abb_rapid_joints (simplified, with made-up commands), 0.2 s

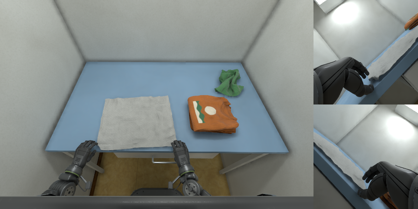R joints -25 23 -38 101 -104 -31 114, 344 -83 824, 65 14 -74, 73 16 67, 24, tips 12 21 105, 17 58 105, 4 58 105, -11 58 102, -23 60 92. L joints -35 43 -16 96 48 30 -14, 344 303 823, 66 -14 -74, -73 16 -67, 25, tips 12 -20 104, 18 -58 105, 4 -57 105, -11 -58 102, -23 -60 92. Torso joints 838. Base. Head 0 54. Camera 123 1 1499, 58 0 -81, 0 -100 0
T_ROB_R: MoveAbsJ [-24.7,22.7,-37.8,101.2,-104.3,-31.1,114.4], v10, fine, tool0;
T_ROB_R: g_MoveTo 24.4;
T_ROB_R: Set_thumb [12.3,20.8,104.5];
T_ROB_R: Set_index [17.5,57.7,105.0];
T_ROB_R: Set_middle [3.5,57.9,105.3];
T_ROB_R: Set_ring [-10.6,58.0,101.8];
T_ROB_R: Set_little [-23.2,59.7,91.5];
T_ROB_L: MoveAbsJ [-35.1,43.2,-16.0,96.3,47.5,29.8,-14.2], v10, fine, tool0;
T_ROB_L: g_MoveTo 24.6;
T_ROB_L: Set_thumb [12.3,-20.5,104.2];
T_ROB_L: Set_index [17.7,-57.9,105.1];
T_ROB_L: Set_middle [3.8,-57.3,105.3];
T_ROB_L: Set_ring [-10.8,-58.2,101.8];
T_ROB_L: Set_little [-23.1,-59.9,91.5];
Set_torso [838.4];
Set_base [0.0,0.0,0.0];
Set_head [0.0,54.5];

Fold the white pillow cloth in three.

T_ROB_R: MoveAbsJ [-28.5,22.8,-36.5,105.0,-101.8,-30.4,110.4], v80, fine, tool0;
T_ROB_R: g_MoveTo 28.7;
T_ROB_R: Set_thumb [11.9,17.3,105.0];
T_ROB_R: Set_index [17.5,57.8,105.3];
T_ROB_R: Set_middle [3.6,58.0,105.3];
T_ROB_R: Set_ring [-10.7,58.2,101.9];
T_ROB_R: Set_little [-23.2,59.8,91.5];
T_ROB_L: MoveAbsJ [-39.5,44.1,-13.7,99.4,48.6,29.3,-15.1], v100, fine, tool0;
T_ROB_L: g_MoveTo 28.5;
T_ROB_L: Set_thumb [11.9,-17.7,104.9];
T_ROB_L: Set_index [17.7,-58.0,105.1];
T_ROB_L: Set_middle [3.8,-56.6,105.3];
T_ROB_L: Set_ring [-10.5,-57.8,102.7];
Set_base [-0.1,0.0,0.0];
